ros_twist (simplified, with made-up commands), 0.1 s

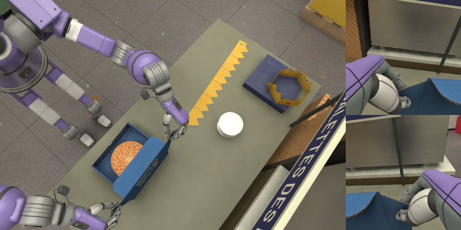R 703 -143 223, 14 62 -77, 97 -23 -1, 0, tips 15 42 125, 20 53 125, 4 54 126, -13 50 122. L 698 143 224, 17 -61 -77, -96 -27 1, 0, tips 15 -40 124, 20 -51 124, 4 -52 126, -13 -48 122. Base. Camera 825 -4 1018, -20 25 -95, 79 61 0

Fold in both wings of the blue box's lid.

right_twist: {linear: {x: -0.024, y: 0.010, z: 0.002}, angular: {x: -0.01, y: -0.01, z: -0.68}}
right_gripper: {position: 0.000}
right_thumb: {thumb_x: 0.000, thumb_y: 0.000, thumb_z: 0.000}
right_index: {index_x: 0.000, index_y: 0.000, index_z: 0.000}
right_middle: {middle_x: 0.000, middle_y: 0.000, middle_z: 0.000}
right_ring: {ring_x: 0.000, ring_y: 0.000, ring_z: 0.000}
left_twist: {linear: {x: -0.022, y: -0.009, z: 0.002}, angular: {x: -0.01, y: -0.03, z: 0.71}}
left_gripper: {position: 0.000}
left_thumb: {thumb_x: 0.000, thumb_y: 0.000, thumb_z: 0.000}
left_index: {index_x: 0.000, index_y: 0.000, index_z: 0.000}
left_middle: {middle_x: 0.000, middle_y: 0.000, middle_z: 0.000}
left_ring: {ring_x: 0.000, ring_y: 0.000, ring_z: 0.000}
cmd_vel: {linear: {x: 0.000, y: 0.000}, angular: {z: 0.00}}
